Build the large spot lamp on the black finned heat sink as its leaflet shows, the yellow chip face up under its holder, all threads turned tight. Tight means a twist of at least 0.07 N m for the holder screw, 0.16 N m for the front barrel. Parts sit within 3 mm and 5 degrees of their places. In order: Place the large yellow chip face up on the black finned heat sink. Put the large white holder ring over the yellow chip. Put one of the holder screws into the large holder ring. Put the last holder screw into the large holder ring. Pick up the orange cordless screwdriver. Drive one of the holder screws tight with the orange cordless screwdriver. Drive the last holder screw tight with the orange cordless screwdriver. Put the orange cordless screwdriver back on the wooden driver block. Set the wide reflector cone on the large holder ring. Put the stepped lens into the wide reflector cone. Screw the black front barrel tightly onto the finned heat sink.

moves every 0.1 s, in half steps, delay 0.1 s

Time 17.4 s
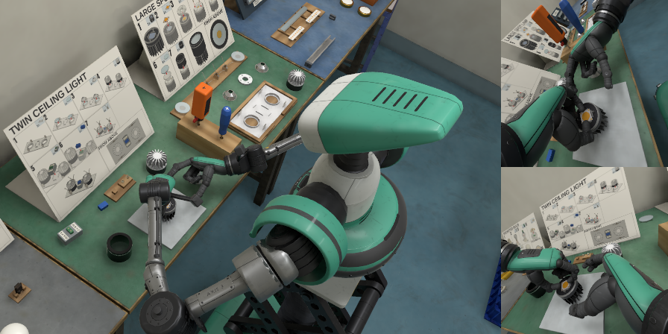C550 R509829497444547432423499563080t515499624i524594625m506595625r490540566l479539559e627798556 L498834485500600500488500401010t517472607i518438608m506456571r490460563l478460557e506781378

Lt500504501i500496500
Lt499506500i499494500m500500501r500500501l500500501
Lt499506500m500500502r500500502l500500502
Lm500500503
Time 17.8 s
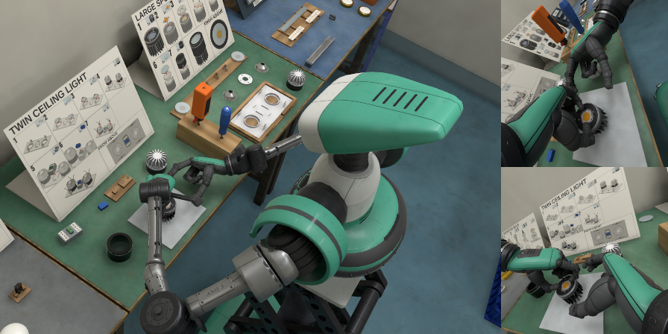C550 R509829497444547432423499563080t515499624i524594625m506595625r490540566l479539559e627798556 L498834485500600500488500401017t517476606i517432608m506456571r490460563l478460557e506781378

Lt500503500r500500502
Li500499500l501500501
hold
Lt500499500i500501499m500500499r500500499l501500500
Lm500500498r500500498l500500499
Li500501500l500500498
L503488500m500500498r500500498
L503466500t501498500i500498501m500500502r500500502l500500501
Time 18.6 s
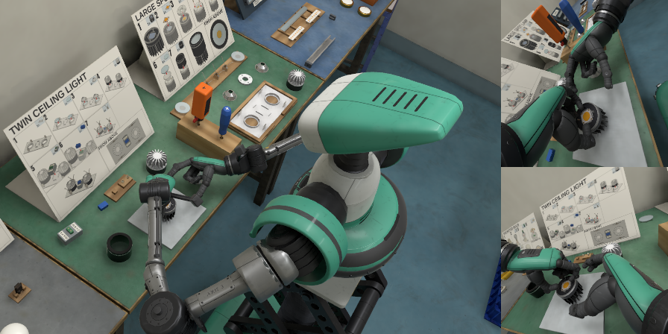C550 R509829497444547432423499563080t515499624i524594625m506595625r490540566l479539559e627798556 L498834485500600500488500401019t516478606i517432607m506456572r490460564l479461558e506781378

L500446500t501498501r500500502
L500440500r500500502
L500454500r500500501l500500501
L500476500
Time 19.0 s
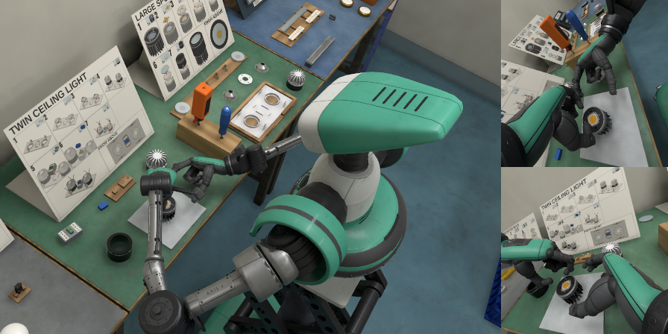C550 R509829497444547432423499563080t515499624i524594625m506595625r490540566l479539559e627798556 L498825485500600501489501401018t517476607i517430608m506456574r490460565l478461559e505779377

hold
hold
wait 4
R502490503t500505500i500495500m500495500 L499492498504494499500t499506500i499495500
R505478511499500498500 L498482494509486496500t498511503i498489503
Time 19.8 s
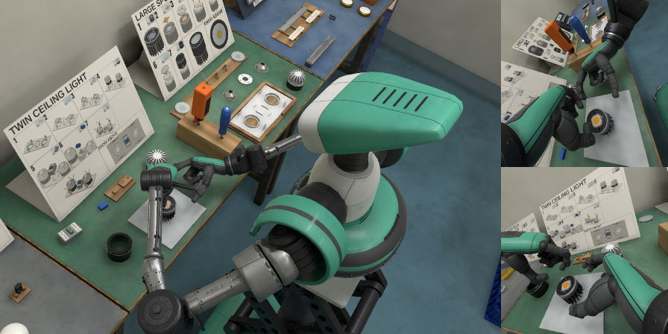C550 R509829497444547432423499563080t515499624i524594625m506595625r490540566l479539559e627798556 L498822485500600500488500401018t517476607i517430608m506456574r490460566l478461559e504778377

R507458527501502494500t500505500i500495500m500495500 L497468490516474491500t497515511i498485512
R506440540501502492500t500505500i500496500m500495500 L495456486522466486500t499514515i499483516
R500424554503504488500t500505500i500498500m500498500 L494448485527458483500t501513513i500490512
R495416565506506484500t500515500i499493500m500493499r500501498l500500498 L494446482529456479500t503508507i501495505
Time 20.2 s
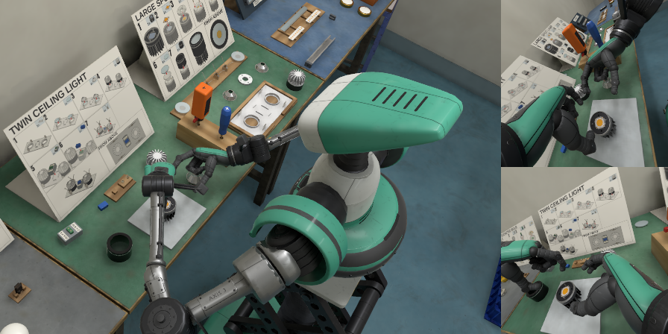C550 R510822502445549433423502564068t515505624i524588625m506588625r490540566l479539559e628791561 L497816483505599511505511401042t515491618i515412620m506456574r490460566l478461559e507775370

R490410571508508480500t500502500i500499500m500498500r500501500l500500501 L493448480528456475500t501504502i500498501
R489408574506508478500t500497500m501500500l500500501 L490454475526456471500t500502500
R489408574506508478500r500500501e489424530 L485468466525456470500t499502500
R489408574508508480500t500497500m500501500e489432523 L485484459525458467500t498502500
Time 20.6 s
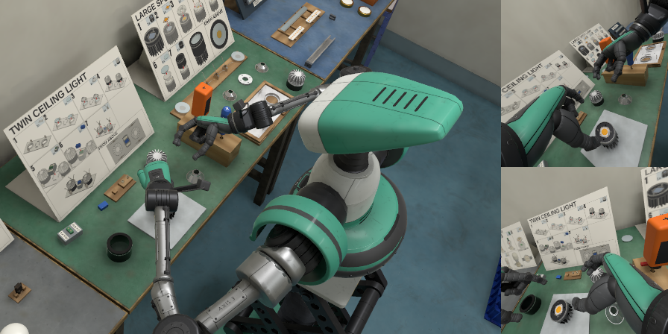C550 R508804516448559438428509569059t515511625i524585625m506585625r490541566l479539559e626775570 L496805480514593533539526411053t517499624i515406625m506456574r490460566l478461559e512767359

R489408574508508480500e485442516 L484506457524460465500
R490408571508508480500 L485524462523460464500t499500500
R491414573506510481500 L488542469521462460500
R494420573506510481500 L491550477520466459500
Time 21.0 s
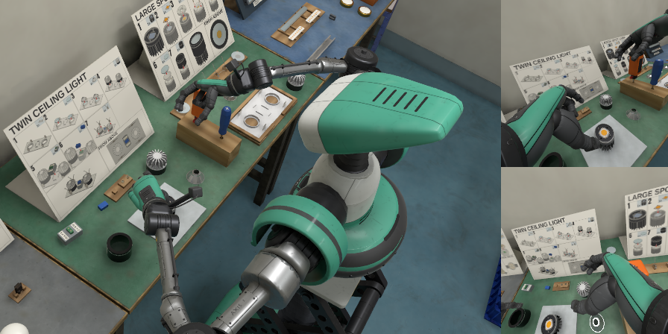C550 R507785532453568444434515574063t515508625i524586625m506586625r490540566l479539560e624763573 L493805473522581554569526432055t515501624i515406625m506456574r490460566l478461559e519755350

R502438582509510481500 L493558483518468457500
R513454589509510481500 L496560488518470457500
R524476601509512481500 L498560494516476464500
R531488608509512481500 L500556500510482473500
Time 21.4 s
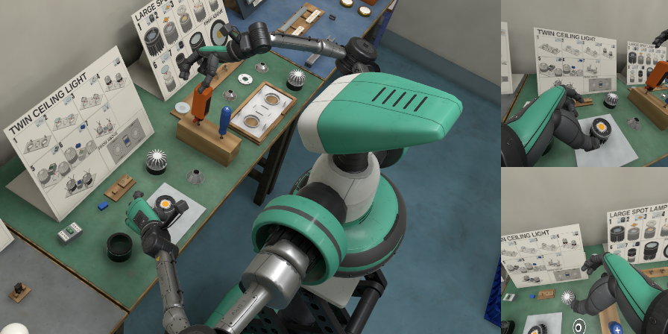C550 R507773549459577451442520579063t515508625i524586625m506586625r490540566l479539560e621757574 L491816469530565569587510452055t515501624i515406625m506456574r490460566l478461559e521756349

R535498610509512481500 L500544507506490484500
R535500610510512483500e523482501 L501528509
R535498610510512483500 L502514506
R537496609510512483500 L501506502500498500500
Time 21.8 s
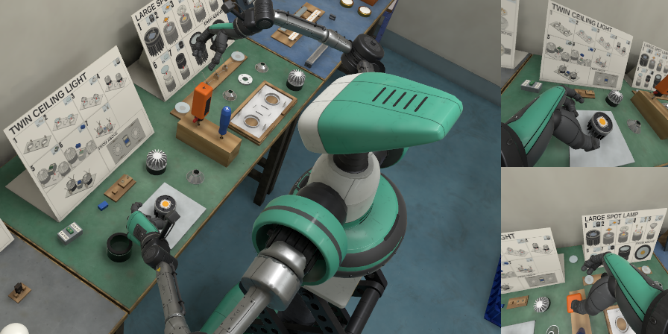C550 R515771571466584458452522585063t515508625i524586625m506586625r490540566l479539560e625754574 L492825470533557575592500460055t515501624i515406625m506456574r490460566l478461559e522766350

R536498607510514483500
R534500609511514485500
R534504606511514485500
R537510602511514485500
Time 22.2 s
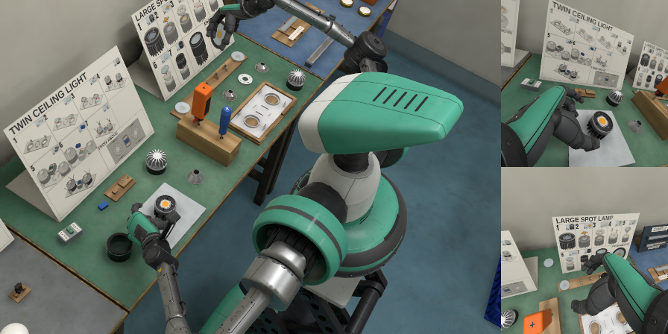C550 R523771594473590467462522590063t515508625i524586625m506586625r490540566l479539560e625752575 L492826470532557576592500461055t515501624i515406625m506456574r490460566l478461559e522767350

R539528588511514485500
R543550573511514485500
R545576556512516486500
R547590545512516486500e530510498
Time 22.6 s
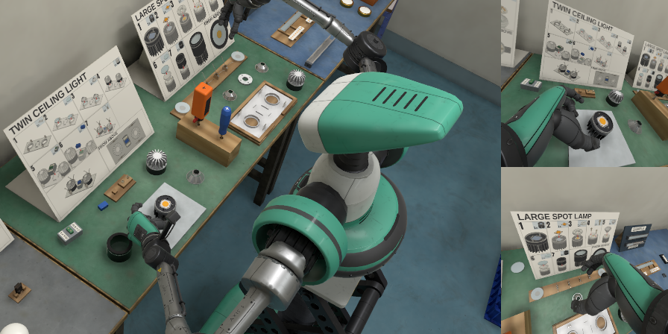C550 R532777612480595475473519594063t515508625i524586625m506586625r490540566l479539560e626752575 L492826471532557576592500461055t515501624i515406625m506456574r490460566l478461559e522767350

R548598539512514486500e532510497
R548596539512514486500
R548598539512514486500
R548598539513516488500
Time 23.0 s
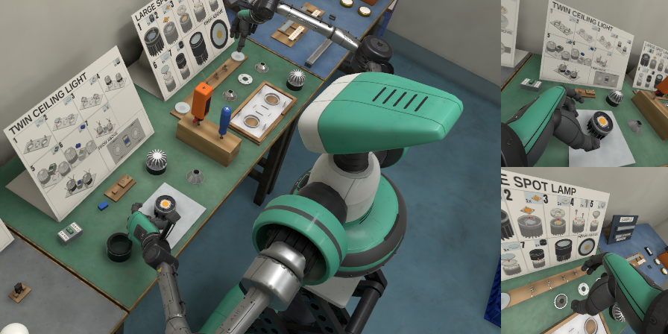C550 R542796622488598485485513598063t515508625i524586625m506586625r490540566l479539560e631755574 L492826470532557576592500461055t515501624i515406625m506456574r490460566l478461559e522767350

R550598538513516488500
R547596538513514488500
R542594534512512489500
R534588527511512492500
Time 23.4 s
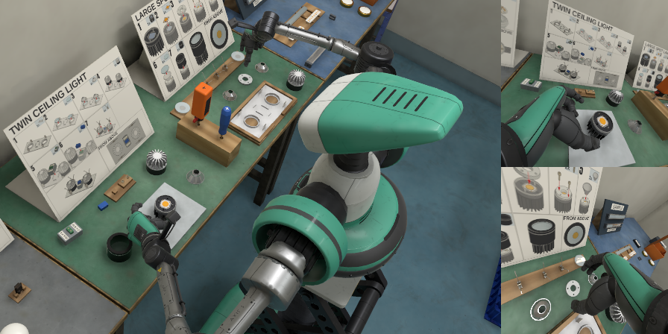C550 R552816630496600494496506600063t515508625i524586625m506586625r490540566l479539560e634759573 L492826470532557575592500461055t515501624i515406625m506456574r490460566l478461559e522767350

R523568518508508494500
R513544511
R505522504
hold
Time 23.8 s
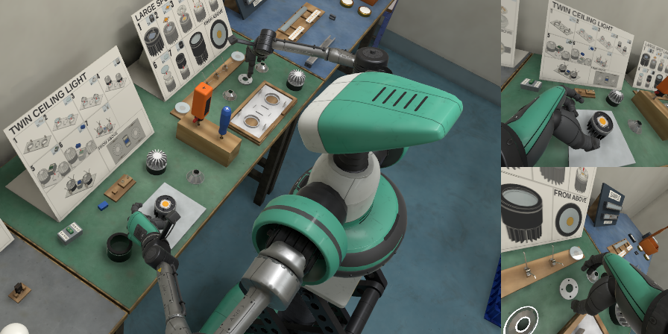C550 R558831634500600500502500600063t515508625i524586625m506586625r490540566l479539560e632763573 L492826471532557575592500461055t515501624i515406625m506456574r490460566l478461559e522767350

hold
hold
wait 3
R497508500
R494518499e487504502
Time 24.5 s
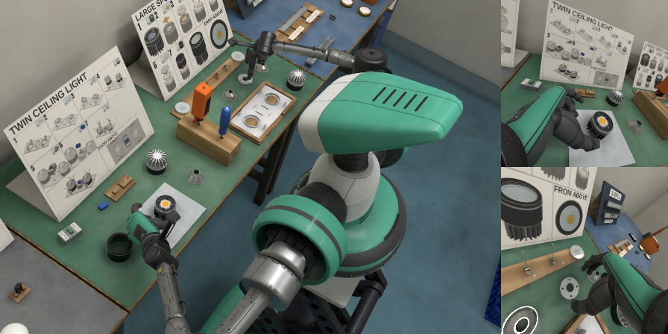C550 R558832634500600500502500600063t515508625i524586625m506586625r490540566l479539560e632763573 L492826471532557575592500461055t515501624i515406625m506456574r490460566l478461559e522767350

R490532500e483506500
R490536500
R493538500
R497532500
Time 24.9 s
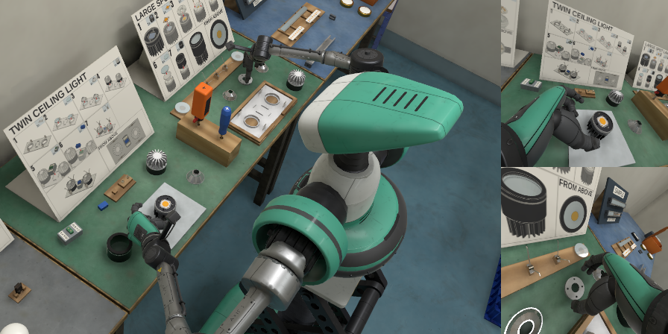C550 R556837634500600500502500600063t515508625i524586625m506586625r490540566l479539560e629764573 L492826471532557575592500461055t515501624i515406625m506456574r490460566l478461559e522767350

R500522500
R499514498
hold
R502504499
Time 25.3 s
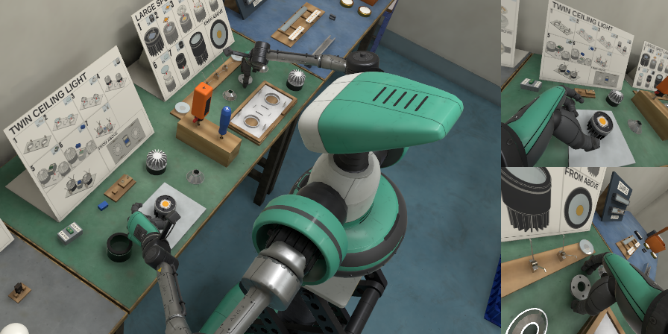C550 R556842634500600500502500600062t515508625i524586625m506585625r490540566l479539560e628766572 L492826471532557576592500461055t515501624i515406625m506456574r490460566l478461559e522767350

hold
hold
Rt500505500i500495500m500495501
hold
Ri500495500
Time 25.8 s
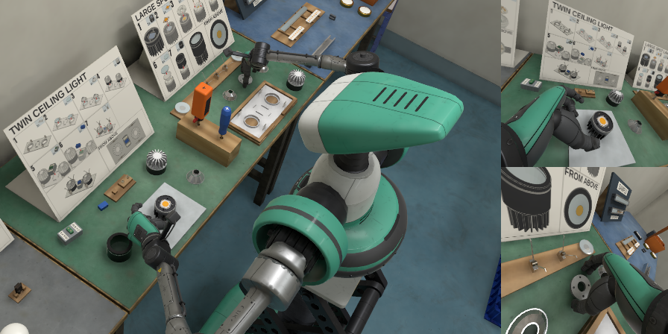C550 R556842635500600501502499600059t515510625i524583625m506585625r490540566l479539560e628766572 L492826470532557576592500461055t515501624i515406625m506456574r490460566l478461559e522767350

Rt500504500i500495500m500495500
Rt500504500i500495500m500495500
Rt500504500i500495500
Rt500504500i500495500m500495500
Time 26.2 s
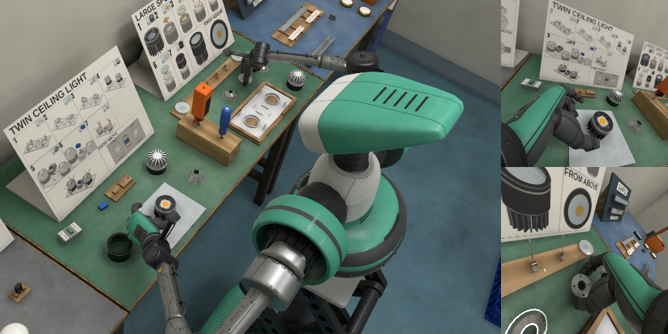C550 R556842635500600501502499600050t515515625i524577625m506584625r490540566l479539560e628766572 L492826470532557576592500461055t515501624i515406625m506456574r490460566l478461559e522767350

Rt500499500i500499500m500495500
Rm500495500
Rm500495500
Rm500495500
Rm500495500
Rm500495500
Rm500495500
Rm500495500
Rm500495500
Rm500494500
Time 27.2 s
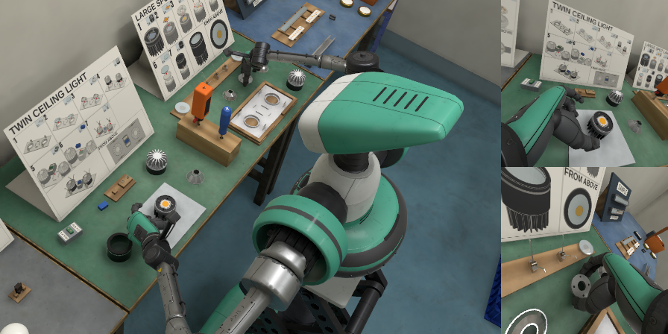C550 R556842635500600501502499600048t515514625i524576626m506578626r490540566l479539560e628766572 L492826470532557576592500461055t515501624i515406625m506456574r490460566l478461559e522767350

hold
Rm500494500
Rt500504500i500498500m500498500r500500499
R500506497m500498499r500500498l500500498
Rr500500497
hold
Ri499498500l501500499
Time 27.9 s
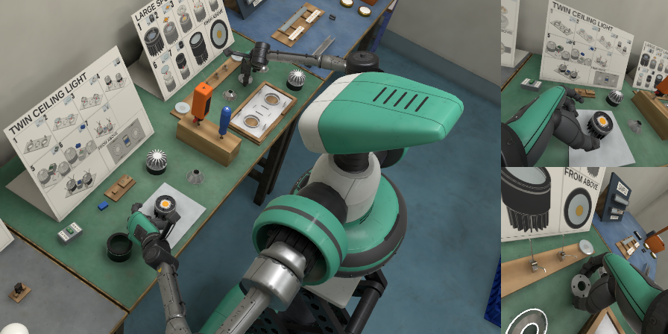C550 R556842635500600500502500600046t515515625i524575626m507577625r490540564l478539558e628766572 L492826470532557576592500461055t515501624i515406625m506456574r490460566l478461559e522767350

hold
R502502499
R502496499
R499486498
R496472498
R484460492500494500500
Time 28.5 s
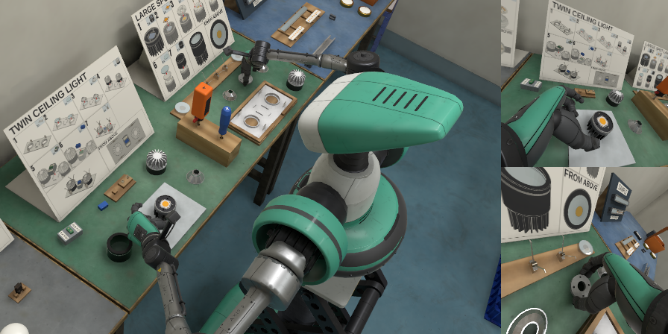C550 R556841634500600500502500600046t515515625i523575626m507576625r490540563l479539557e628766572 L492826471532557575592500461055t515501624i515406625m506456574r490460566l478461559e522767350

R466450483500484500500t500503499i500498499m500497500r500501499l500500499
R444442474500474500500t500503499i500498499
R425436468500466500500t500505500i501495500m500496500r500500503l500500503
R414432463500460500500i501497500m500496500
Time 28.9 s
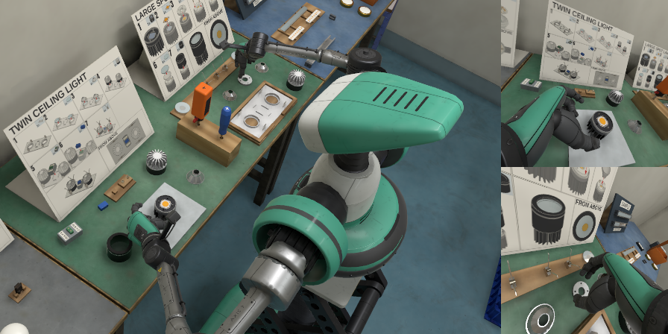C550 R547830631500600500489500599038t515519624i523571625m506573625r490541563l479539556e628764573 L492826470532557575592500461055t515501624i515406625m506456574r490460566l478461559e522767350

R409430460500460500500t500504500i501497500m500496500
R415432460500462500500t500504500i500496500m500496500e465484503
R444456474500474500500t500504500m500496500
Rt500504500i500496500m500496500
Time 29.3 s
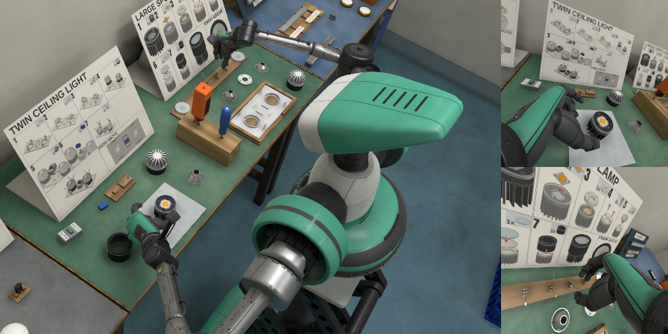C550 R529817623500600500462500593028t515524624i524566625m506568625r490541566l479539560e621762573 L492826471532557576592500461055t515501624i515406625m506456574r490460566l478461559e522767350

Rt500504500i500496500m500496500
Rt500504500i500496500m500496500
R500498500500500500500t500504500i500496500m500496500
R499498498t500504500i500496500m500496500
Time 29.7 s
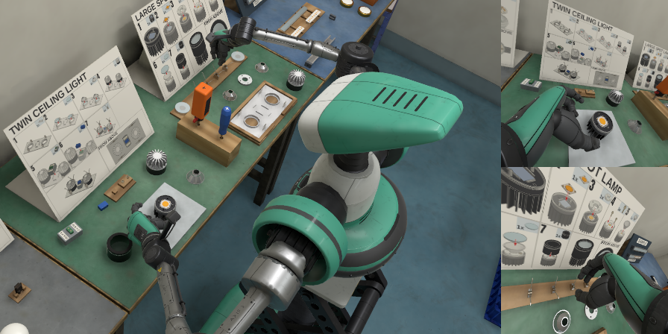C550 R529816623500600500461500592018t515529624i524562625m506563625r490541566l479539560e620761574 L492826471532557575592500461055t515501624i515406625m506456574r490460566l478461559e522767350

Rt499504500i500496500m500495500
Rt499504500i500496500m500495500
Rt500504500i500495500m500495500
Rt500504500i500495500m500495500
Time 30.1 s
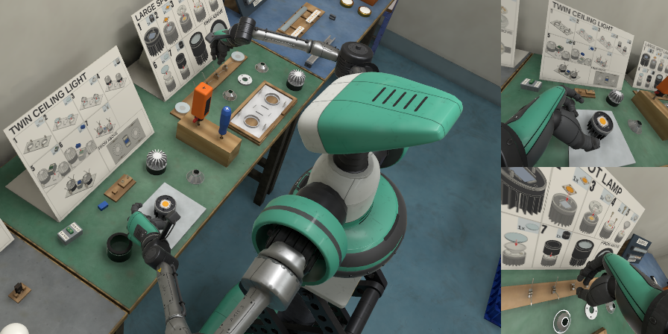C550 R528816622501600500460500592008t515534624i524557625m506557625r490541566l479539560e620761574 L492826470532557575592500461055t515501624i515406625m506456574r490460566l478461559e522767350

Rt500504500i500495500m500495500
Ri500498500m500498500
R508502504500504500500t500494500i500510500m500510500
R520508508500508500500t500488500i500516500m500516500
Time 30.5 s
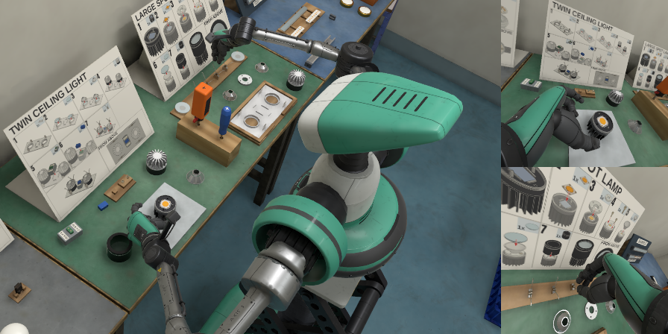C550 R529816622501600500461500592000t515538624i524552625m506552625r490541566l479539560e620761574 L492826470532557576592500461055t515501624i515406625m506456574r490460566l478461559e522767350

R542516517500518500500t500483500i500516500m500519500
R562524524500528500500t500482500i500519500m500518500
R577532531500536500500t500482500i500519500m500518500
R587536536500540500500t500486500i499515500m500513500
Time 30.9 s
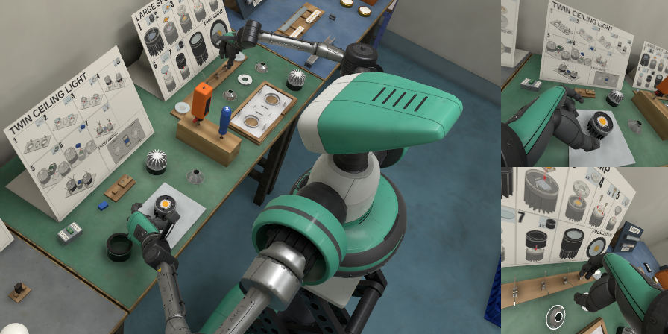C550 R538820626500600500475500597042t515519625i524575626m507576625r490541566l479539560e624761574 L492826471532557576592500461055t515501624i515406625m506456574r490460566l478461559e522767350

R582540532500536500500t500492500
R569540527500530500500
R546538519500522500500
R525530511500512500500
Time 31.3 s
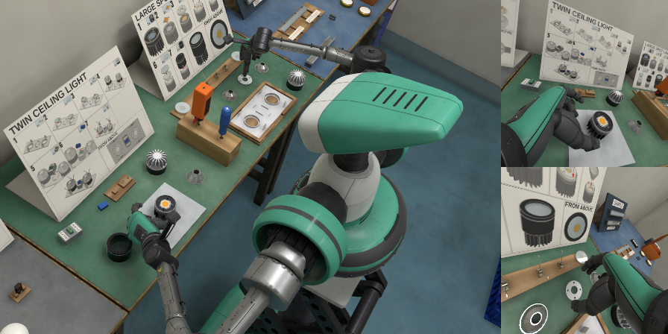C550 R554828632500600500499500600063t515508625i523586626m507586625r490541566l479539560e631762573 L492826471532557576592500461055t515501624i515406625m506456574r490460566l478461559e522767350

R511520505500506500500
hold
hold
hold
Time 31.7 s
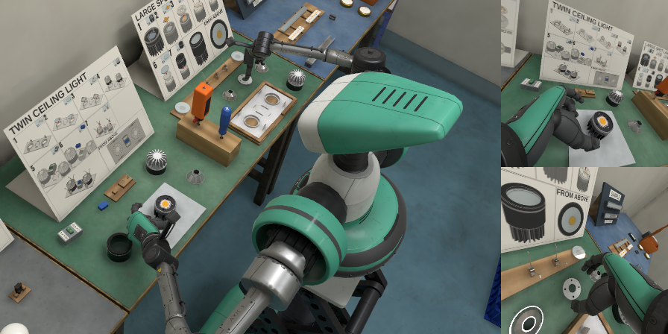C550 R556831633500600500503500600063t515508625i523586626m507586625r490541566l479539560e631763573 L492826470532557575592500461055t515501624i515406625m506456574r490460566l478461559e522767350

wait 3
R500510500
R498522501
R498536501503500500500
R497542502
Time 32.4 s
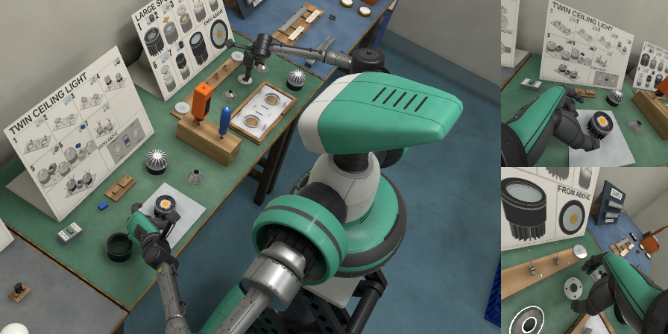C550 R556834633500600500503500600063t515508625i523586626m507586625r490541566l479539560e631764573 L492826470532557576592500461055t515501624i515406625m506456574r490460566l478461559e522767350

R498542501
R500532500
R500524500502500499500
R500516500
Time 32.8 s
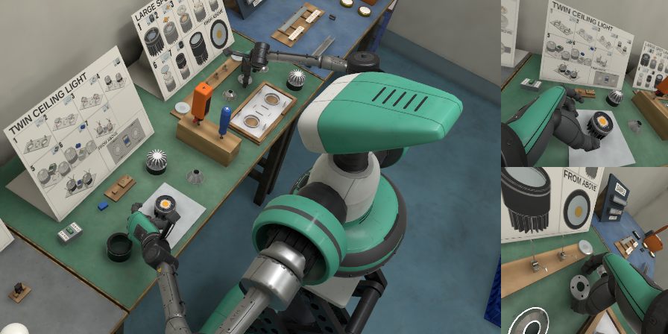C550 R556842634500600501503499600063t515508625i523586626m507586625r490541566l479539560e629767572 L492826471532557575592500461055t515501624i515406625m506456574r490460566l478461559e522767350

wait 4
Rt501501500
hold
hold
R500506500t501506500i500496500m500495500
hold
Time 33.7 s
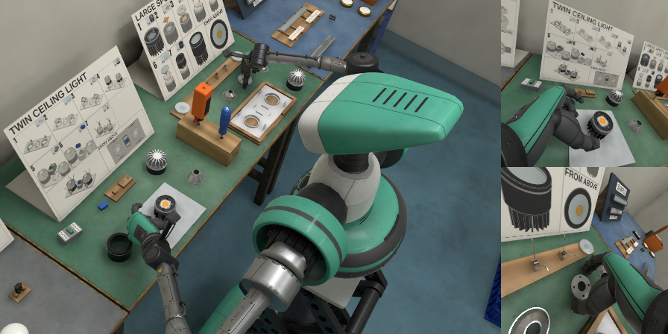C550 R555842634500600502503498600064t514507624i523586626m507586625r490541566l479539560e628767572 L492826470532557576592500461055t515501624i515406625m506456574r490460566l478461559e522767350

Ri500496500
Rt501506500i500495500m500495500
Rm500495500
Ri501495500m500495500
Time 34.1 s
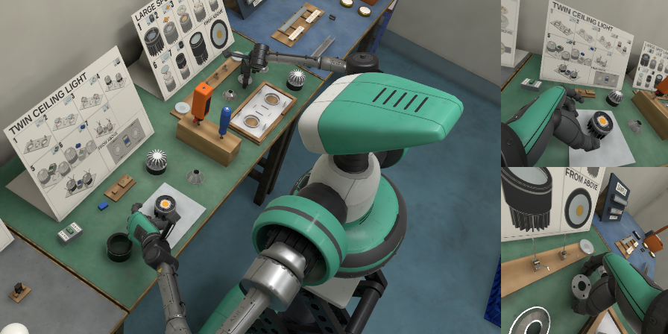C550 R555842634500600502503498600058t514508624i523581626m506581625r490541566l479539560e628767572 L492826470532557576592500461055t515501624i515406625m506456574r490460566l478461559e522767350

Rt501506500i501495500m500495500
Ri500495500m500495500
Rt501502500i500494500m500495500
Ri500494500m500495500
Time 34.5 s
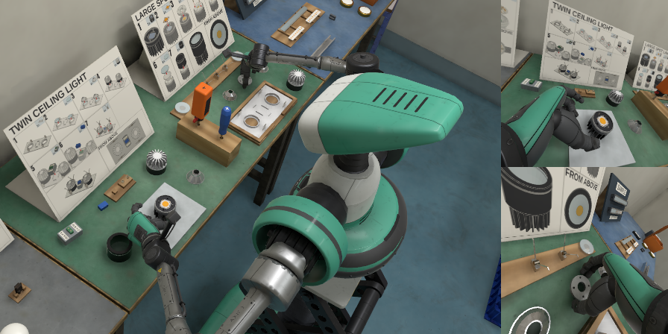C550 R555842634500600502503498600052t514509624i524576626m506575625r490541566l479539560e628767572 L492826470532557576592500461055t515501624i515406625m506456574r490460566l478461559e522767350

Ri500494499m500495500
Ri500493499m500495500
Ri499494500m500501500
Ri500496500
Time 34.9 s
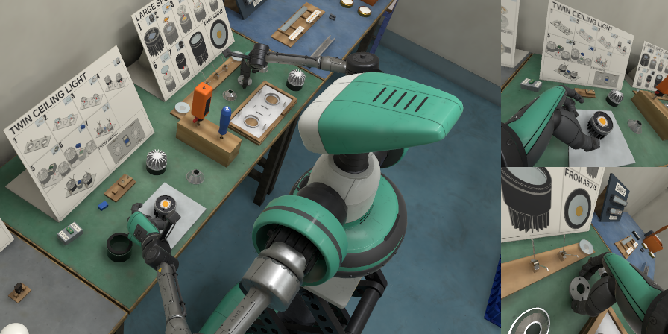C550 R555842634500600502503498600047t515508624i524570625m507571625r490541566l479539560e628767572 L492826470532557576592500461055t515501624i515406625m506456574r490460566l478461559e522767350

Rt501505501i499500500m500499500
Rt501507500i500499499m500496499r500500498l500500498
Rr500500497
Rt501507500i500497500l500500497
Rr500500497
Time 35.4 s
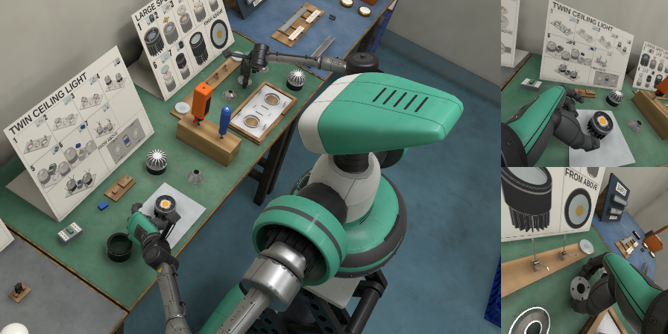C550 R555842634500600502503498600046t515509624i524569625m507570625r490540563l478540558e628767572 L492826470532557576592500461055t515501624i515406625m506456574r490460566l478461559e522767350

Rl500501498
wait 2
R502502499e501492502
R502500499
R501498502
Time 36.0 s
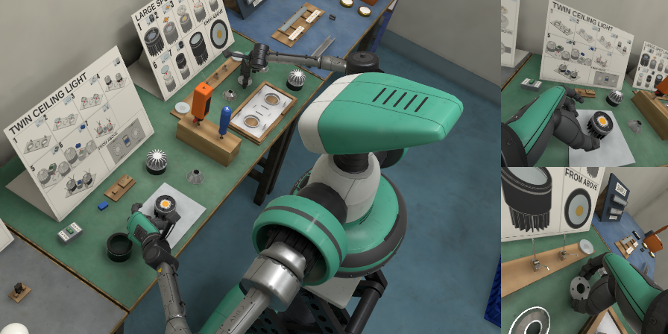C550 R555842634500600502503498600045t515510624i524569626m507570625r490541561l478540556e628767572 L492826470532557576592500461055t515501624i515406625m506456574r490460566l478461559e522767350

R501494502
R500490500
R500486500
R500484500
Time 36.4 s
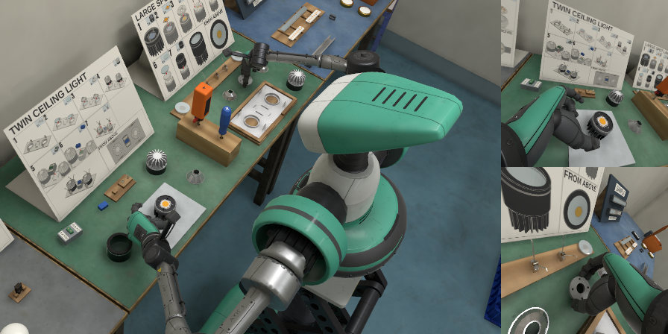C550 R556841634500600502503498600045t515510624i524569626m507570625r490541561l478540556e628766572 L492826471532557576592500461055t515501624i515406625m506456574r490460566l478461559e522767350

R500482500
R499480498
R500482500
hold
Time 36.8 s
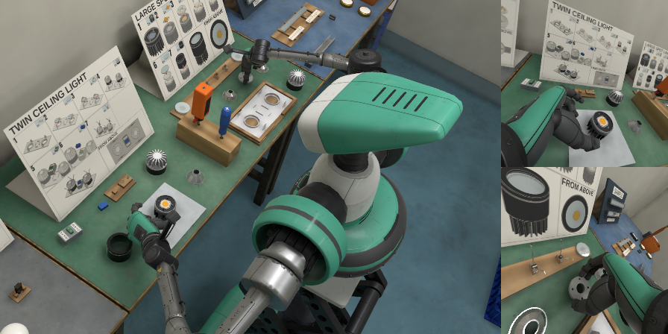C550 R555837634500600502503498600045t515510624i524569626m507570625r490541561l478540556e629765573 L492826471532557575592500461055t515501624i515406625m506456574r490460566l478461559e522767350

hold
hold
R499492498500498500500
R493482497500496500500t499506500m500498500r500501499l501500499
R477466489500490500500
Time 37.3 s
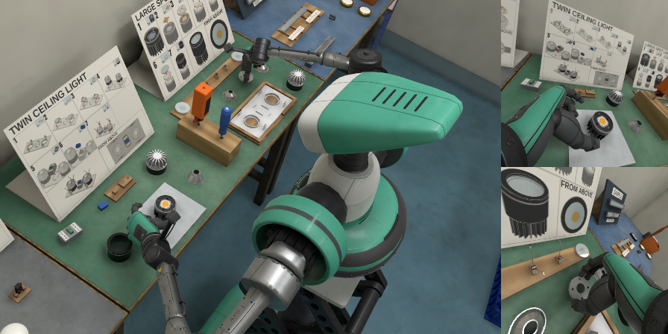C550 R555836634500600502502498600045t515510624i524569626m507570625r490541561l478540556e630764573 L492826471532557575592500461055t515501624i515406625m506456574r490460566l478461559e522767350

R459454480500482500500
R436444470500472500500
R420438464500464500500
R410436461500458500500
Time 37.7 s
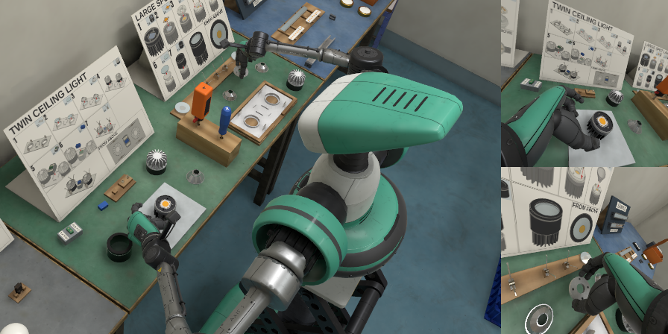C550 R548828630500600502490498600045t514510625i524569626m507571626r490541561l479540555e628763573 L492826471532557575592500461055t515501624i515406625m506456574r490460566l478461559e522767350

R408436458500458500500
R408436458500458500500e455486503
R410438457500458500500t501506499i500497499m500495499
R413440454500458500500i500497499m500495499
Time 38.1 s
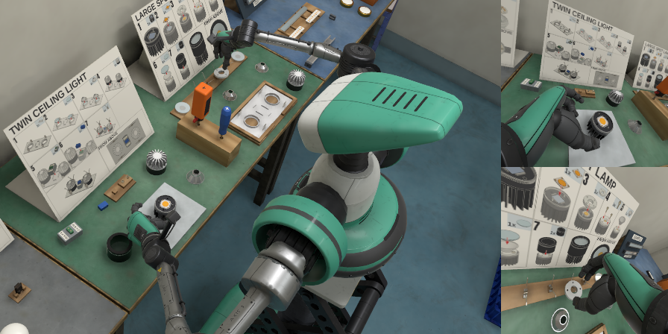C550 R529815622500600502462498592038t514515624i524567625m507569625r490541561l479540555e621761574 L492826471532557576592500461055t515501624i515406625m506456574r490460566l478461559e522767350

R420448451500462500500t501505500i500496500m500496500r500499506l500499505
R452468468500476500500t500505501m500496501
R483490487t500505501i500497501m500496501l500499504
Rt500505500i500496500m500495500
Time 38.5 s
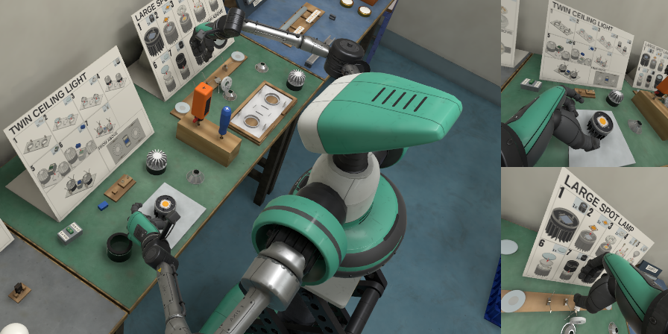C550 R513805614500600502440499580028t515521624i524563625m507563625r490540565l479539559e612759573 L492826470532557576592500461055t515501624i515406625m506456574r490460566l478461559e522767350

R501500502500500500500t500507500i500495500m500494500
Rt500506500i500494500m500494500
Rt500506500i500495500m500495500
Rt500506500i500494500m500494500
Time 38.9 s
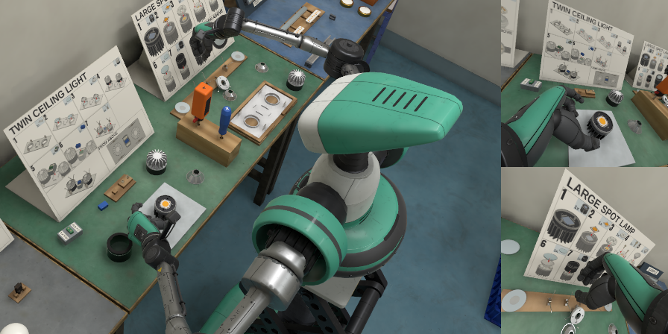C550 R513805614501600502439499579014t515528625i524557626m507557626r490540566l479539560e611759573 L492826471532557575592500461055t515501624i515406625m506456574r490460566l478461559e522767350

Rt500506500i500495500
Rt500506500
R504500499501502502500t500500499i500509500m500509500
R510504500502510503500t500493500i500514500m500515500
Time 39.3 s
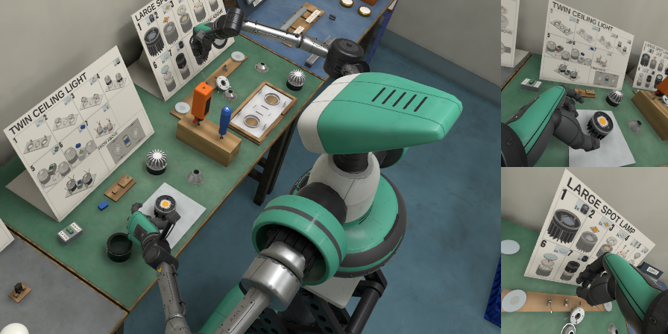C550 R513805614501600502439499580001t515535625i524551626m507551626r490540566l479539560e611759573 L492826470532557576592500461055t515501624i515406625m506456574r490460566l478461559e522767350

R520510500504520509500t500487500i500518500m500519500
R534520500504534516500t500483501i500518500m500518500
R548528502506546523500t500482500i500518500m500518500
R556532502506552525500t500484500i500516500m500515500
